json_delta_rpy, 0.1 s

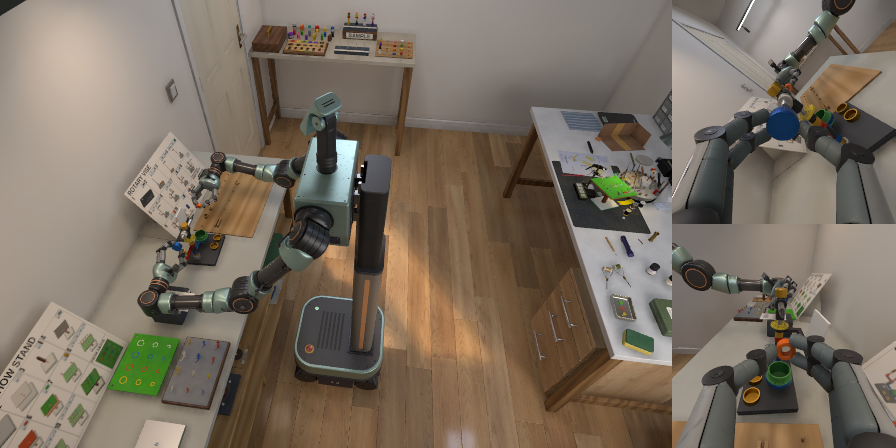R 606 -106 178, 5 99 -13, 99 -3 12, 12, tips 0 -15 145, 12 14 146, -12 14 146. L 609 142 189, 5 -100 -2, -59 -1 -81, 28, tips 0 23 145, 12 -23 147, -12 -21 146. Base. Camera -104 984 1384, 9 -66 -75, -99 -13 0

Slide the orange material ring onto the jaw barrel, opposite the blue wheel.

{"right": {"position": {"x": 0.0, "y": 10.9, "z": 2.3}, "rotation": {"roll": 2.2, "pitch": -0.1, "yaw": 0.9}, "grip": 0.00}, "left": {"position": {"x": 0.4, "y": -0.5, "z": -0.2}, "grip": 0.10}}
